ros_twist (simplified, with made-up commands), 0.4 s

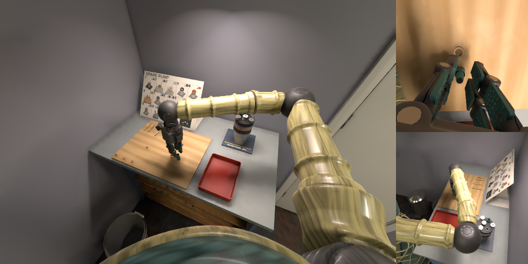R 630 -20 949, -1 -1 -100, 56 -83 0, 23. Base. Head -13 43. Camera 131 -20 1523, 71 -16 -68, -23 -97 0

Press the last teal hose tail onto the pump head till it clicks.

twist: {linear: {x: 0.002, y: -0.001, z: -0.040}, angular: {x: 0.00, y: 0.01, z: -0.03}}
gripper: {position: 0.023}
cmd_vel: {linear: {x: 0.000, y: 0.000}, angular: {z: 0.000}}
head: {pan: 0.00, tilt: 0.00}
